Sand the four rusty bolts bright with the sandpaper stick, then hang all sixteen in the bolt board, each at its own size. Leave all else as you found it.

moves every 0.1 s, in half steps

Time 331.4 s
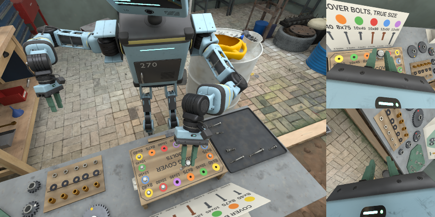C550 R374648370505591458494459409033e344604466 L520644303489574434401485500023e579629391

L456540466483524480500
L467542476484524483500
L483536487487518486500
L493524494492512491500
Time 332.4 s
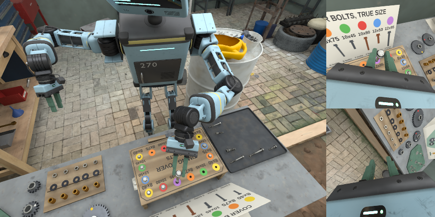C550 R374648371505591458494459409033e344604466 L514653298487568428401500517023e575633391

L497516503
L498520501499500498500
L500522500
L500532500
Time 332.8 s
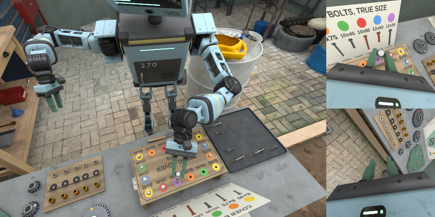C550 R374648371505591458494459409033e344604466 L514658298489568427401501517023e575635391

L500542500
L499550502
L499560502
L500562500
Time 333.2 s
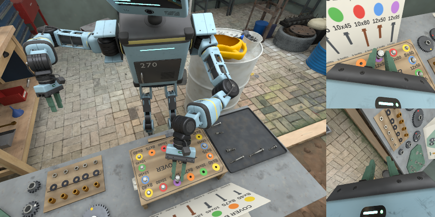C550 R374648371505591458494459409033e344604466 L514668298489568427401501517023e574640393

L500556500
L500540500
L501524502
L499510502
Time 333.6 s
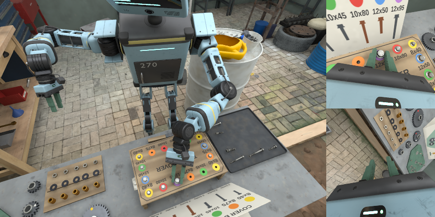C550 R374647370505591458494459409033e344604466 L514677298489568427401501517023e573644394

L500504500
hold
hold
L500500500500500500512
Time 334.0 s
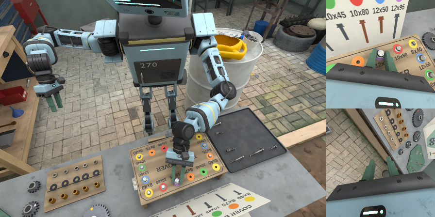C550 R374648370505591458494459409033e344604466 L514678298489568427401501517024e573644394

hold
hold
hold
L501498502
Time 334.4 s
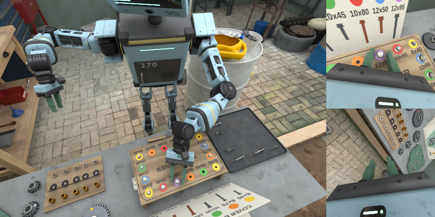C550 R374648371505591458494459409033e344604466 L514678298489568427401501517035e573644394

L501486502
L505470506
L510448515503496503500
L517432526506492508500
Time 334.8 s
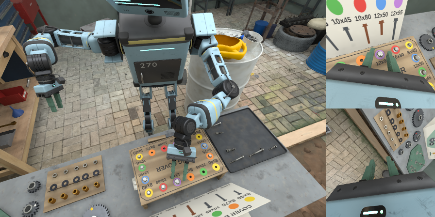C550 R374648370505591458494459409033e344604466 L515669301489569428401499515035e575642394

L527424537511484514500
L535428545515478519497
L542432550517474520500
L546438555519472522500
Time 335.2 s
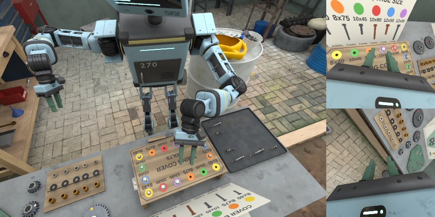C550 R374648371505591458494459409033e344604466 L523654311490574434401485498032e583638395

L549444560519472522500
L553452561519472522500
L556456564519472522500e546486520
L558462567519474522500
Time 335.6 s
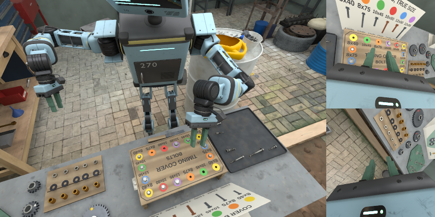C550 R374648370505591458494459409033e344604466 L535644325490581442408470475032e593635399

L558466567519474522500
L559470569521472523500
L561476570521472523500
L563480570519472522500e563482548
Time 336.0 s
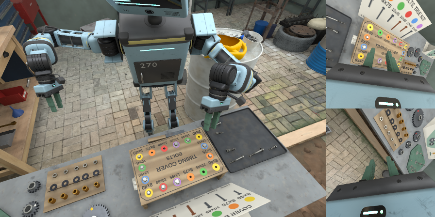C550 R374648370505591458494459409033e344604466 L548637340486586451421460453032e603635406

L562488572519474522500e569476557
L564490575519474522500e572470567
L562500574521472523500e566480573
L562504572521472523500
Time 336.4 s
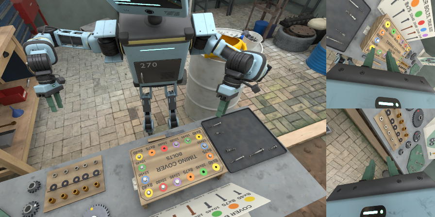C550 R374648371505591458494459409033e344604466 L560636354482589458437457436032e618629420

L562512572519474522500
L560520572519474522500
L557526571519474522500
L555534568519474522500e544480615
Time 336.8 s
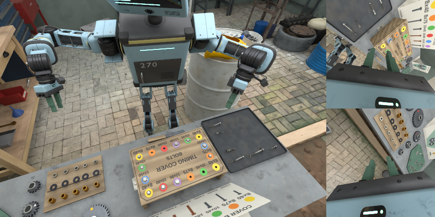C550 R374648371505591458494459409033e344604466 L574641371473590466461458418032e629628441

L552546565519472522500e537462623
L549556562519472522500
L542562556519474522500
L534572549519474522500
